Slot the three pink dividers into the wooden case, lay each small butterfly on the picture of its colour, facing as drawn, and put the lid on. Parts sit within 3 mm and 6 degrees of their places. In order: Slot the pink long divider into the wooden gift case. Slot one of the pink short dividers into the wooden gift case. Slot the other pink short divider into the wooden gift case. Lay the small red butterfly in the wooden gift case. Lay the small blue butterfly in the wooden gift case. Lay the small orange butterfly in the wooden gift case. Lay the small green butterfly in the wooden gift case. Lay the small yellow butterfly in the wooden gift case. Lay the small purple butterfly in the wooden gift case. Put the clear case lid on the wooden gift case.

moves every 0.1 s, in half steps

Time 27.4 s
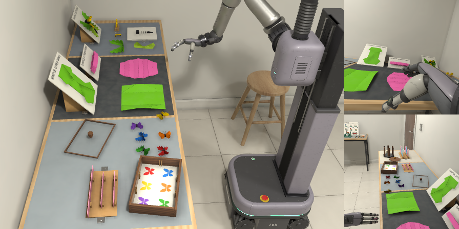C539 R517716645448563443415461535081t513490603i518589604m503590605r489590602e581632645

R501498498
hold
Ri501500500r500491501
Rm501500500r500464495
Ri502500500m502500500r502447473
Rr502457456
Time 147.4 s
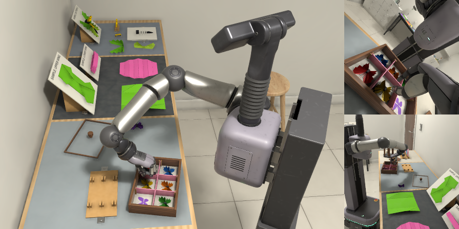C539 R485728454507600499599493490006t513526605i513552605m506537562r492534555e506663505

R493468545500522504500
R490468569498532511500
R487482581497538517500e545478591
R487494586497540524500e553482596
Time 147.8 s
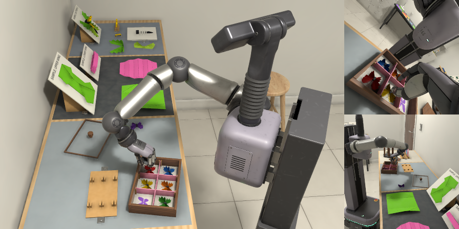C539 R483724464502600497597498474011t512523605i512556605m506537563r492534555e511659515

R487498586498540527500
R487498586498540527500
R486498588499540525500
R485498592497542520500
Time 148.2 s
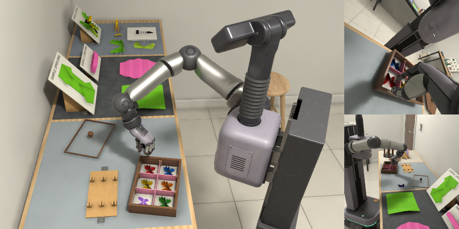C539 R480724479485599497587511452011t512523605i512556605m506537563r492534555e521656530

R483500595499544513500
R481500599497548508500
R479500602498548503500
R479498602497548498500
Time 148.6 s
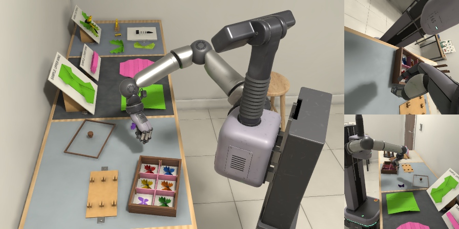C539 R477724496479598501570515430011t512523605i512556605m506537563r492534555e531657540

R479498602496546495500
R480498598493544489500
R479498595492544483500
R479498591490542478500
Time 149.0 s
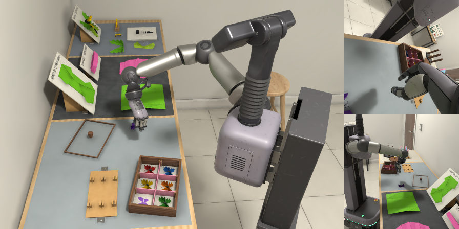C539 R473724514485599502549509414011t512523605i512556605m506537563r492534555e535659544

R479500588490542478500
R478504590491540480500
R480512589492540483500
R484538575494534487500
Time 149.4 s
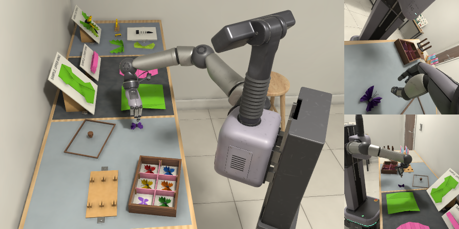C539 R470724529497600498527498404011t512523605i512556605m506537563r492534555e533664544

R489558556498526492500
R493552531499516497500
hold
R499508502
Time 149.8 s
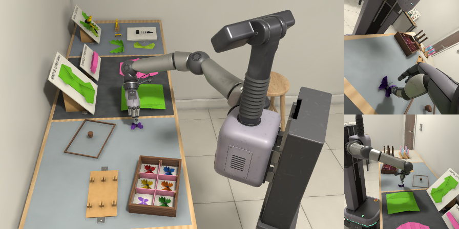C539 R469733537500600496515496401011t512523605i512556605m506537563r492534555e530670544

R501500498
hold
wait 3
R500496496
hold
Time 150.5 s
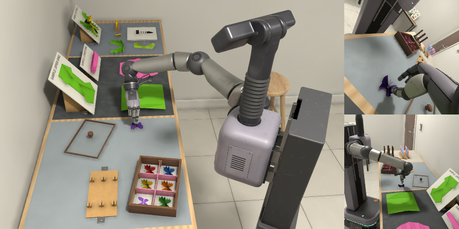C539 R469733537500600496515496401011t512523605i512556605m506537563r492534555e530670544

hold
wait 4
R503518499501500498500
R502538501
R502550501
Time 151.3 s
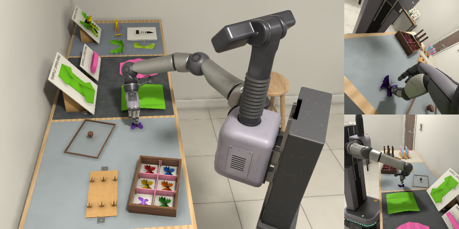C539 R469735537501600496515496401011t512523605i512556605m506537563r492534555e530672543

R502546501
R501528498
hold
R501502498
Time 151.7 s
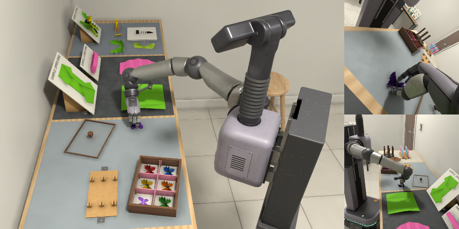C539 R469741537501600496515496401011t512523605i512556605m506537563r492534555e529675543

hold
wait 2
Rt500506500i500495500
hold
Rt500506500i501495500
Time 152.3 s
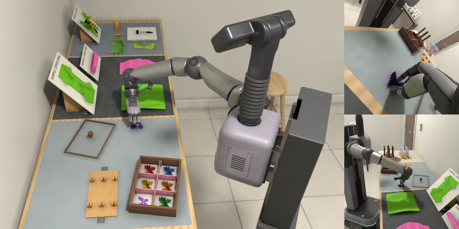C539 R469742537501600497515496401005t512527605i513553605m506537563r492534555e529675543

Rt500501500
Rt500502499i500498499m499500499r500500499
Rt500502500i500497500m499500500r500500501
Ri500499500m500500499r500500499
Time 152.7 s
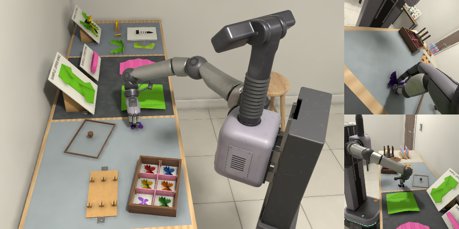C539 R469742537501600497515496401002t513529604i513550605m505537562r492534555e529675543

Ri500499500
R499488497t500503499i500498499m500500499e505502503
R499472497i500497499m500500499
R501450498
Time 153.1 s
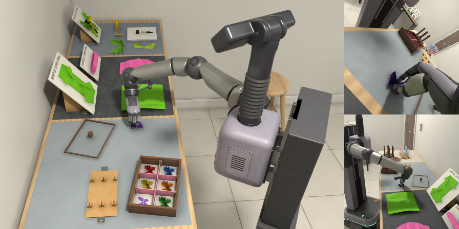C539 R469740537501600497515496401001t513530605i513549605m505537561r492534554e529675543

R502424497r500500499
R502408497
R502404497
R501422498
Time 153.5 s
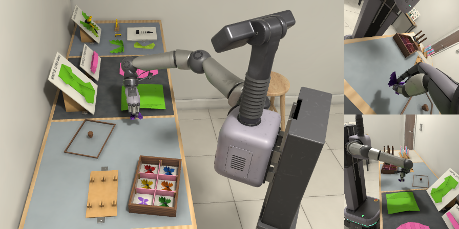C539 R469727537501600497515497401001t512530604i513549605m505537561r492534553e531668544

R501454498
hold
hold
R499498497
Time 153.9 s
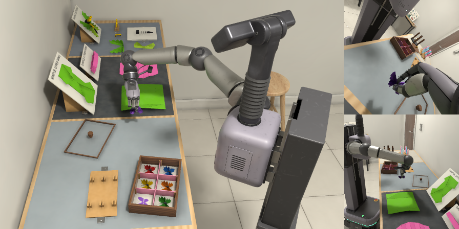C539 R469721537501600497515496401000t512530604i513549605m505537561r492534553e532666544

hold
B499501501
B496505504
B489514510
B481526518
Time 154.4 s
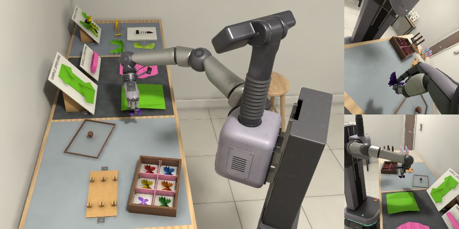C539 R468721534501600496516496401000t512530604i513549605m505537561r492534553e531666540

B474536525
B468543531
B464548535
B462551537
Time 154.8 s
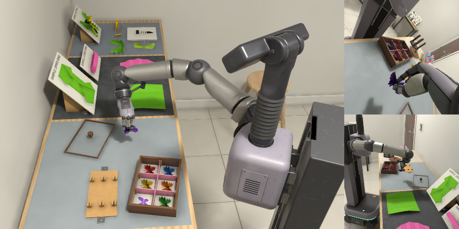C539 R466721502501600497525496403000t512530604i513549605m505537561r492534553e528665515

B461551537
B462549536
B465546534
B470540530
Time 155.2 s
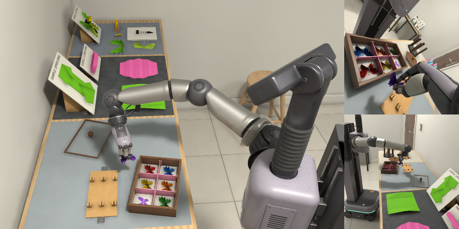C539 R467721465501600497535497406000t512530604i513549605m505537561r492534553e527666485

B475533524
B483523517
B491512509
hold
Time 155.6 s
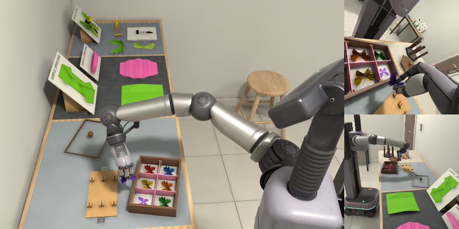C539 R470720446502600497540497408000t512530604i513549605m505537561r492534553e528666469

hold
hold
hold
hold
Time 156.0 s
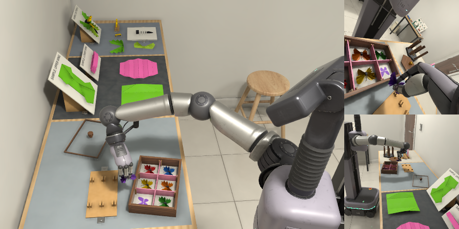C539 R469721447502600497540496408000t512530604i513549605m505537561r492534553e528666470

hold
hold
R504480496501510501500
R507464493501522504500
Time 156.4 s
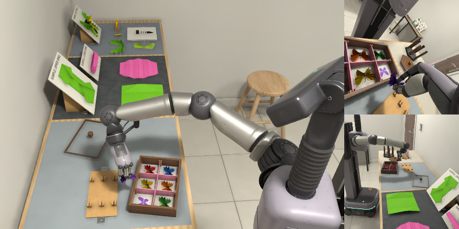C539 R469720447501600497538497407000t512530604i513549605m505537561r492534553e529665470

R512464492501534507500
R514478492501540513500
R514492492502542517500
R513496490502542520500
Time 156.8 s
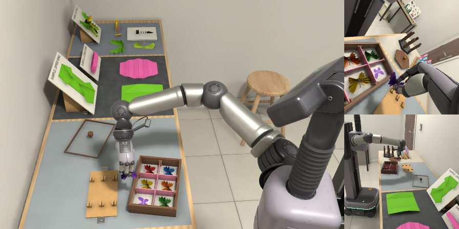C539 R471716446493600499516500401000t512530604i513549605m505537561r492534553e538660477

R514498489501542521500
R514498489501542524500
R516498491499540525500
R513498490498540524500
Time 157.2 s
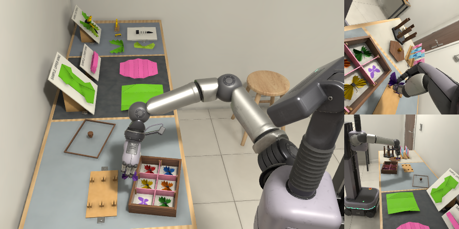C539 R473716445480598503491501400000t512530604i513549605m505537561r492534553e549658484

R513498490495540524500
R513500490492542521500
R513498490490542518500
R513498490488544514500
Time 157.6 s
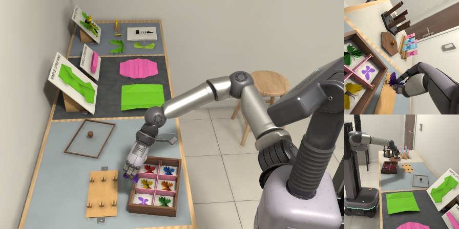C539 R475716443469595505467494406000t512530604i513549605m505537561r492534553e559658489

R512498489487544510500e541496511
R512498489484544507500e531486504
R513500490484544504500e527472497
R510498490484544504500e516444482
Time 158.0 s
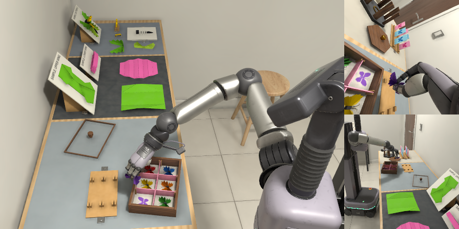C539 R476716442467594505444485418000t512530604i513549605m505537561r492534553e565655490

R512500489484544501500e504412460
R510500488486542500500e481372422
R512498489485540495500e464352380
R512496492483542494500e457364362
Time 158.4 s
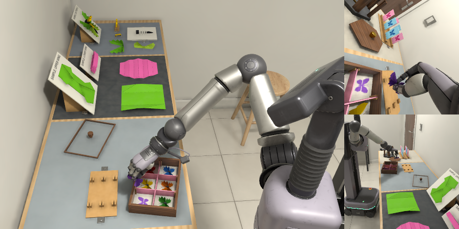C539 R478716440469595504427479435000t512530604i513549605m505537561r492534553e563637479

R510496496485544490500e463398373
R506496497486546488500
R507498496486544483500
R507498493486542480500
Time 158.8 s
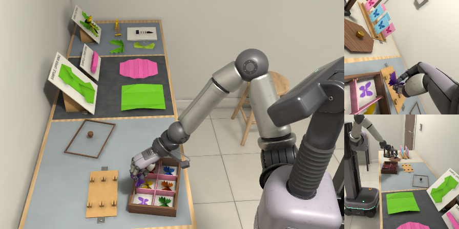C539 R480716440477597503411481459000t512530604i513549605m505537561r492534553e558622459

R507498490488540478500
R507498490491540479500
R507500490494542479500
R507500490495542480500
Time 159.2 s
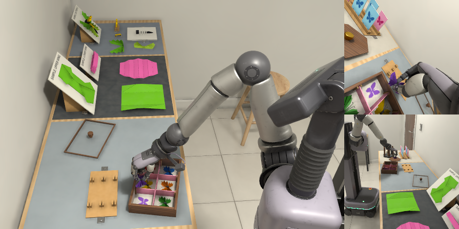C539 R482716438491600501402491483000t512530604i513549605m505537561r492534553e555618448

R507510490496544482500
R507524490496544484500
R509550492497538489500
R507574493499528493500
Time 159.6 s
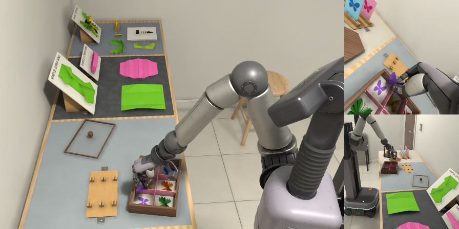C539 R483721437500600500400500507000t512530604i513549605m505537561r492534553e550616433

R504568496500516497500
R501542499500508500500
hold
hold
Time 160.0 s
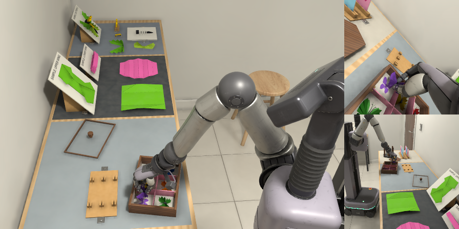C539 R483729437500600500401500513000t512530604i513549605m505537561r492534553e543621426

hold
hold
hold
hold
R499500499
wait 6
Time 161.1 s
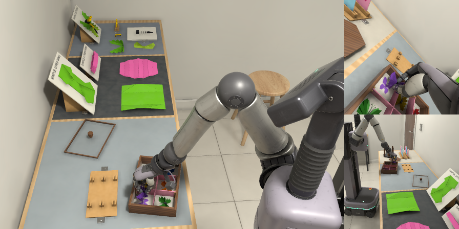C539 R483729437500600500401500512000t512530604i513549605m505537561r492534553e542621426

R502520496
R502540496
R502552496
R500548497
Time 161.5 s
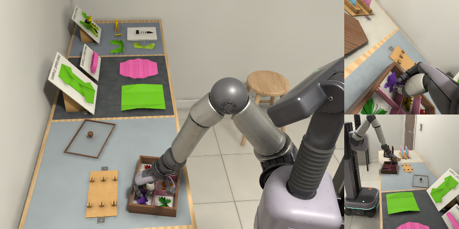C539 R483735436500600500401500512000t512530604i513549605m505537561r492534553e538624425

R501538499
R501528499
R501516499
hold
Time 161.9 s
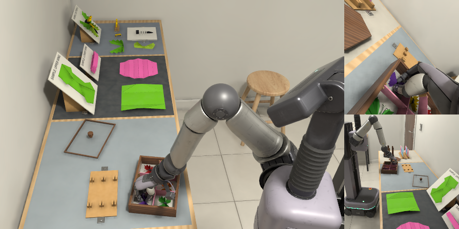C539 R483740437500600500401500513000t512530604i513549605m505537561r492534553e534628424

hold
hold
Rt501502500i500499500
Rt500501500
Rt500499500i500501500
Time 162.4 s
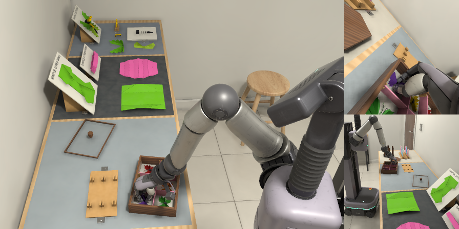C539 R483740436500600500401500513000t513530605i513549605m505537561r492534553e533628424

Rt500497500i500502500
Ri500503500
hold
Rt500498500m500500501r500500501
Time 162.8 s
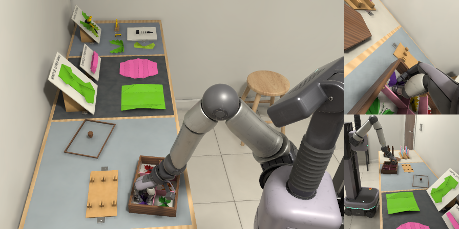C539 R483740436500600500401500513004t513527605i513551605m505537561r492534553e533628424

hold
R501496499r500500502
R501484499
R501468499
R499448499m500500501
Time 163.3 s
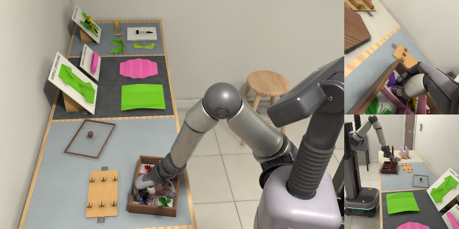C539 R483738436500600500401500513006t512526605i513552605m505537562r492534555e535626425

R501434499
R501428499
R501430499
R501452499
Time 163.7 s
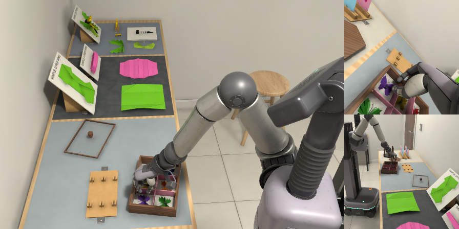C539 R484727437500600500401500513006t512526605i513552605m505537563r492534555e544620426

R500474497
hold
hold
hold
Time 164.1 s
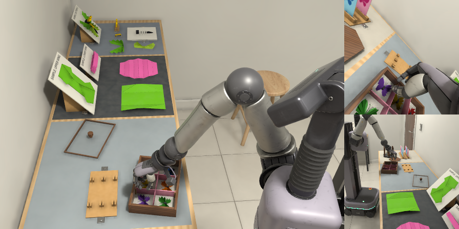C539 R483723436500600500401500512006t512526605i513552605m505537563r492534555e547618427

hold
Rt500499500i500503500
Rt500491502i500512502m499500510
Rt500479502i500523502m498512529
Rt500469499i503529499m498537539
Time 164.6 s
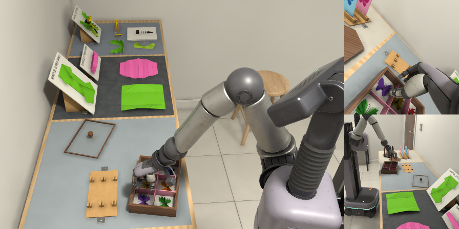C539 R483724436500600500401500512030t512513607i513569608m504541584r492534555e547618427

Rt500472497i505524497m499549531
Ri506515497m502540514
Rm502522501
hold
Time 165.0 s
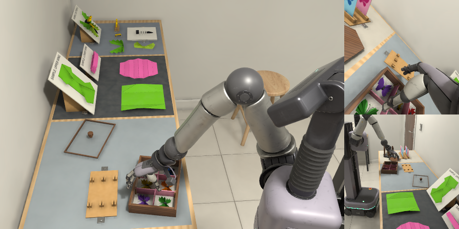C539 R483724436500600500401500512081t512490603i519589604m505588606r492534555e547618427

hold
Rm500501500 B500498501
B499492504
B499484509
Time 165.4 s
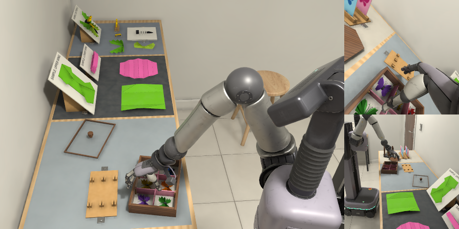C539 R483723437500600500401500512081t512489603i520589604m505590605r492534555e547618428

B498475515
R501500504 B498467520
B497459524
B497452528
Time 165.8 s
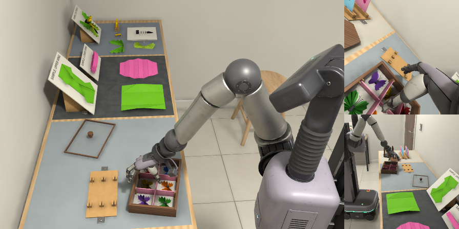C539 R484724445500600500400500506081t512489603i520589604m505590605r492534555e547618438

B496446532
B496441535
B496437538
B497433540
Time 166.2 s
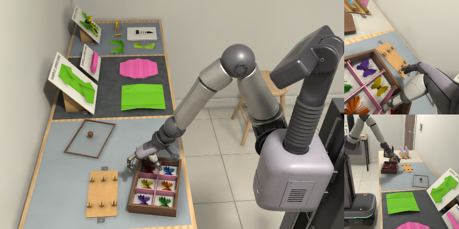C539 R483723458500600500400500495081t512489603i520589604m505590605r492534555e547618458

B497430542
B496428543
B496428543
B496428542
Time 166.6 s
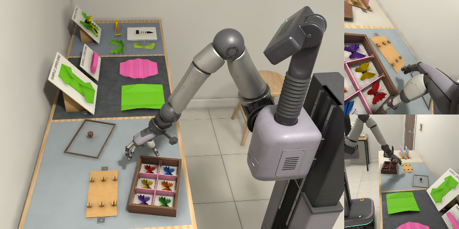C539 R480723474500600500402500482081t512489603i520589604m505590605r492534555e544618481

B496430542
B496433540
B497436538
B497441535
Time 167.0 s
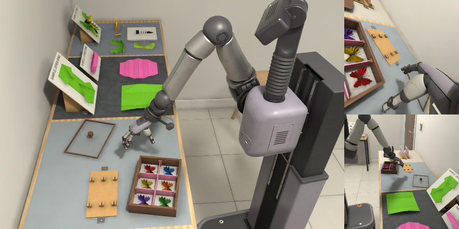C539 R475723488500600500404500471081t512489603i520589604m505590605r492534555e538618503

B497446532
B497453528
B497459525
B497467520
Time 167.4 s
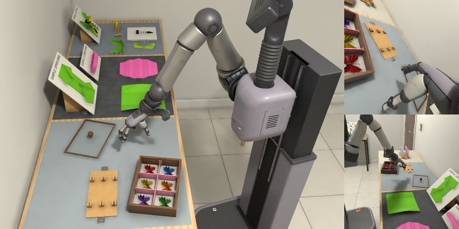C539 R471724497500600500407500463081t512489603i520589604m505590605r492534555e532618518

B498475515
B499484510
B499492505
hold
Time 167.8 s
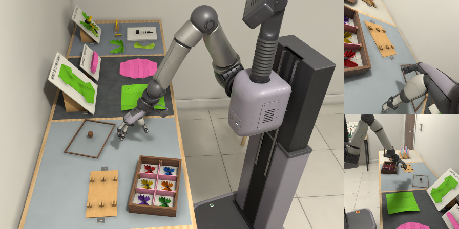C539 R470724500500600500408500461081t512489603i520589604m505590605r492534555e530618523

hold
hold
hold
R466500514496500509500t500502500i500499500m500498500
